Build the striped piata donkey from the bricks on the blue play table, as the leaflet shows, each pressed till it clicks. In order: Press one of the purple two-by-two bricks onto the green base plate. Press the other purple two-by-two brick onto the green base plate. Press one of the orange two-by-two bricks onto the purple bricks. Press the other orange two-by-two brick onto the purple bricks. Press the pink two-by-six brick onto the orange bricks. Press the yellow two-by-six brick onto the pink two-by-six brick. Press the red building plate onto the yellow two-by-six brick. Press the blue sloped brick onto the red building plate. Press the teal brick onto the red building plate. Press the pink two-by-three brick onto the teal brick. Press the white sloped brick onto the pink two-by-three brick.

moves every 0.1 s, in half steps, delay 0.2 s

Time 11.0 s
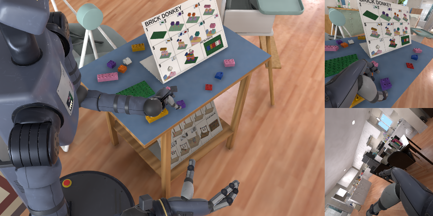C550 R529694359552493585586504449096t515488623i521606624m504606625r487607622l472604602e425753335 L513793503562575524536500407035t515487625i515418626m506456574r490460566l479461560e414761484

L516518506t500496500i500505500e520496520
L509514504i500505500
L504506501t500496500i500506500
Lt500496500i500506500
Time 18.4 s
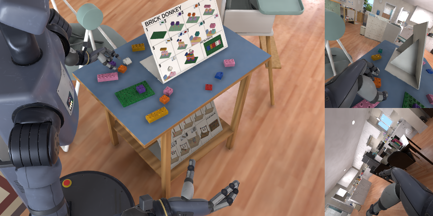C550 R529694359552493585586505449096t515488623i521606624m504606625r487607622l472604602e425753335 L444784558580558484481499402037t515489624i515418626m506456574r490460566l479460559e341719506

L458506554504536509500
L455512557504536507500
L453518560503534503500
L470524543500526502500
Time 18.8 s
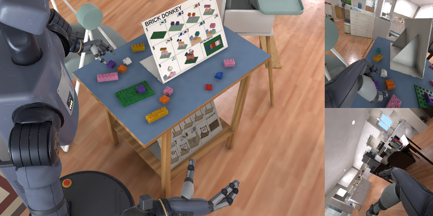C550 R529694359552493585586504449096t515488623i521606624m504606625r487607622l472604602e425753335 L434786569569564466456500410037t515489624i515418626m506456574r490460566l479460559e342718511

L493528520500516500500
L503522503500508500500
hold
hold
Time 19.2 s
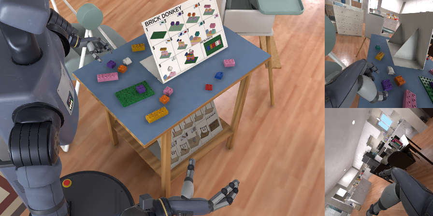C550 R529694359552493585586504449096t515488623i521606624m504606625r487607622l472604602e425753335 L429791576562565456442500419037t515489624i515418626m506456574r490460566l479460559e349723519

L500500500
L502502500t500498500i500502500
L509510496t500495500i500504500
L517518487i500505500
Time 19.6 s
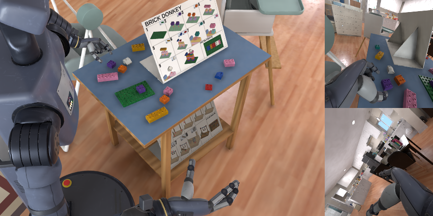C550 R529694359552493585586504449096t515488623i521606624m504606625r487607622l472604602e425753335 L429792576561565455441500419037t515489624i515418626m506456574r490460566l479460559e350723519

L520524482t500496500i500505500
L523524484t500496500i500506500
L519520487t500496500i500506500
L514514490t500496500i500507500
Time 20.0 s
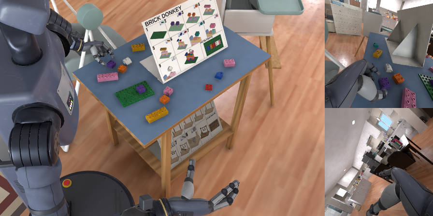C550 R529694359552493585586504449096t515488623i521606624m504606625r487607622l472604602e425753335 L433796574561565455441500419029t515484624i515424626m506456574r490460566l479460559e351725519

L509508494t500496500i500507500
Lt500496500i500507500
Lt499496500i500507500
Lt499496500i500507500
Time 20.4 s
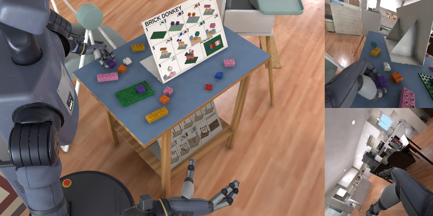C550 R529694359552493585586504449096t515488623i521606624m504606625r487607622l472604602e425753335 L435798572561565455441500419020t516479624i515432626m506456574r490460566l479460559e353728519

Lt500490498i501511497m500500499r500500499
Lt502477494i504523491m500500497r500500497l500500498
Lt503465487i506533484
Lt504464487i506533484m500500497r500500497l500500497
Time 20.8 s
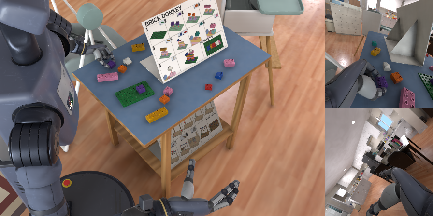C550 R529694359552493585586504449096t515488623i521606624m504606625r487607622l472604602e425753335 L435798572561565455441500419017t515478625i515436626m506456574r490460566l479461559e353728518

L500498500t504463486i505534484m500500497r500500497
L501484498i506534483m500500497r500500497l501499498
L503466495502502500500m500500497r500500497l501499498
L513454472502508500500m500500497r500500497l500499498e477470500
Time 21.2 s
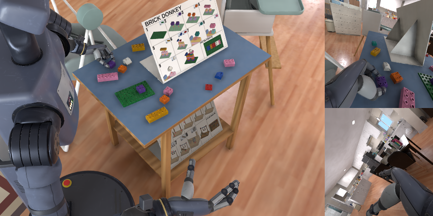C550 R529694359552493585586504449096t515488623i521606624m504606625r487607622l472604602e425753335 L435798572561565455441500419015t515476624i516437626m506456570r490460562l479460556e353728518

L527450445500514500500e473466499
L540460422500520500500m500500497r500499497l500500498e477468500
L549472409500524500500e487476505
L551484402500526500500m500500497l500499498e497484511
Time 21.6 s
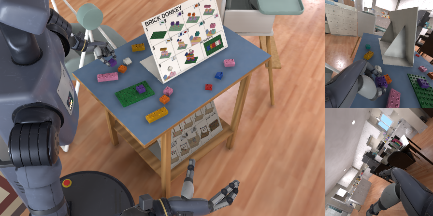C550 R529694359552493585586505449096t515488623i521606624m504606625r487607622l472604602e425753335 L439789563558566452436500423015t515476624i515437626m507456566r490460559l479459554e348721518

L551492402498526500500e502490516
L551500402498526500500m500499498r499499499
L551506402500526500500
L547518409500522498500
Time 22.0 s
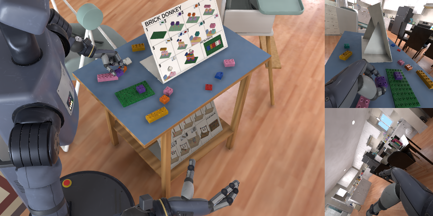C550 R529694359552493585586505449096t515488623i521606624m504606625r487607622l472604602e425753335 L449786542547566441422500437015t515476624i515437626m507456563r490459557l478458552e347717521

L539528420500518500500
L527534445500512500500
L514536474500506500500
L504526491
